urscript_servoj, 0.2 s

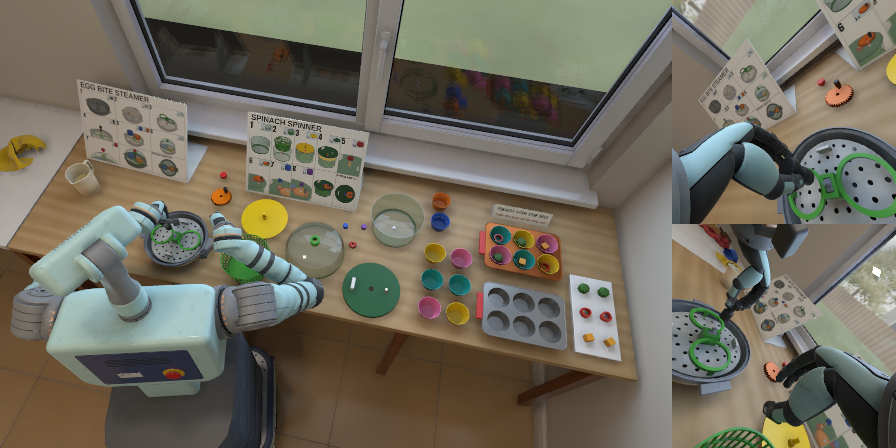R joints 27 30 -33 140 46 -109 72, 413 -91 148, 22 9 -97, 91 34 24, 29, tips 13 20 104, 18 59 105, 4 62 105. L joints 49 29 -43 122 75 -145 129, 459 87 138, 0 0 -100, -98 -18 0, 20, tips 13 -23 105, 18 -55 105, 3 -56 105. Torso joints 227. Base. Camera -298 -378 1354, 51 -6 -86, -6 -100 3
servoj([0.4780, 0.5312, -0.5682, 2.4419, 0.8108, -1.9042, 1.2559]) # right
rq_move(165) # right
set_thumb([0.013, 0.020, 0.104]) # right
set_index([0.018, 0.059, 0.105]) # right
set_middle([0.004, 0.062, 0.105]) # right
servoj([0.8627, 0.5095, -0.7586, 2.1283, 1.3114, -2.5310, 2.2563]) # left
rq_move(191) # left
set_thumb([0.013, -0.023, 0.105]) # left
set_index([0.018, -0.055, 0.105]) # left
set_middle([0.003, -0.056, 0.105]) # left
set_torso([0.227])
set_base([0.000, 0.000, 0.0000])

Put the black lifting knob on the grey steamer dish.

servoj([0.4435, 0.4818, -0.7402, 2.3996, 0.5390, -1.7364, 1.2213]) # right
rq_move(214) # right
set_thumb([0.014, 0.034, 0.101]) # right
set_index([0.018, 0.048, 0.103]) # right
set_middle([0.004, 0.057, 0.104]) # right
servoj([0.8451, 0.4799, -0.8044, 2.1133, 1.2628, -2.5351, 2.3008]) # left
rq_move(238) # left
set_thumb([0.015, -0.038, 0.100]) # left
set_index([0.017, -0.047, 0.102]) # left
set_middle([0.004, -0.049, 0.103]) # left
set_base([0.000, 0.000, 0.0002])
